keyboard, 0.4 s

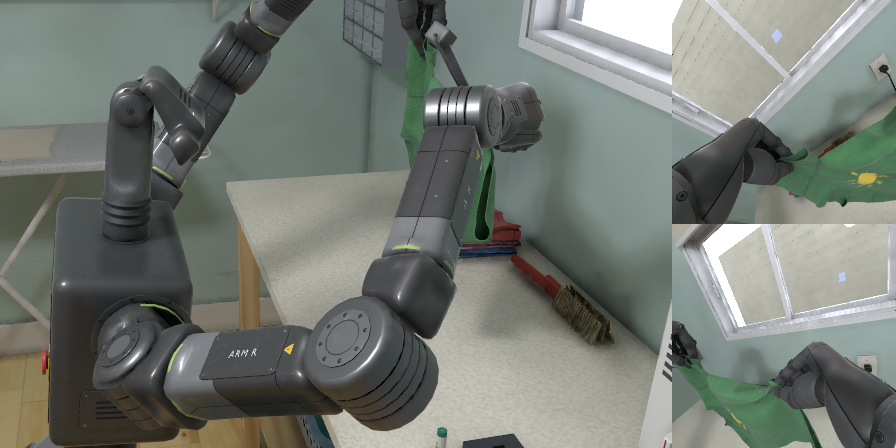R 217 307 1063, -11 51 86, 93 -26 27, 0, tips 14 39 125, 21 53 126, 4 50 127, -13 47 122, -28 49 109. L 151 255 1285, 21 96 21, -93 26 -27, 0, tips 14 -40 125, 22 -51 126, 4 -50 126, -12 -47 122, -28 -48 110. Base. Camera 1638, 1 40 92, 100 -3 0

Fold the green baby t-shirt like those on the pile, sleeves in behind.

R> d17 f16 w17 k1 e1 l2 L> d19 f7 w15 e1 l1
